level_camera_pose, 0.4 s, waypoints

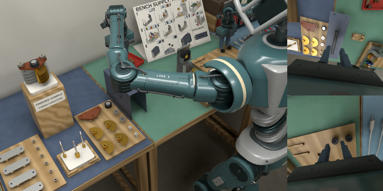R 396 955 1450, 0 100 0, 82 0 57, 34. L -124 761 1080, 0 100 0, 82 0 57, 30. Base. Camera 1001, -3 67 74, 100 4 0
R599739612500600500582500557034 L469690520500600500582500557030 B500500500

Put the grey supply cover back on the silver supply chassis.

L469711519
